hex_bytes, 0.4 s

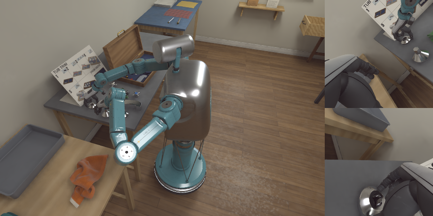R -500 990 1053, 0 100 0, -96 0 -28, 37, tips 15 11 125, 15 82 125, 6 43 74. L -298 802 770, 0 100 0, 92 0 -40, 96, tips 15 12 123, 21 -106 124, 4 -106 125. Base. Camera 1824, 1 69 72, 100 -1 0

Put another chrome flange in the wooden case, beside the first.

8018047BA800800800C7C80688A7F480B78E7F48008017CA800800800800800800000800800800800800800800800800800800800
